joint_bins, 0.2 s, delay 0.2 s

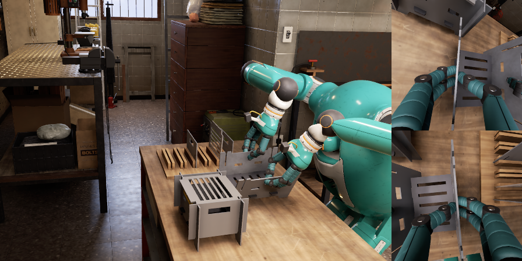R joints 131 21 -77 83 -93 99 -4, 485 99 117, 34 -16 -93, 2 -98 17, 0, tips 0 -7 144, 12 6 145, -12 6 146. L joints 65 97 -29 134 -97 60 -14, 477 232 93, 52 -30 -80, 9 -91 40, 0, tips 0 8 144, 12 -6 146, -12 -6 146. Torso joints 406. Base. Camera 952 1127 571, -25 -91 -32, -97 26 3

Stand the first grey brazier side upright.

121 140 132 142 125 117 131 0 128 128 128 128 128 128 128 128 128 154 104 115 129 117 168 136 0 128 128 128 128 128 128 128 128 128 128 128 128 128
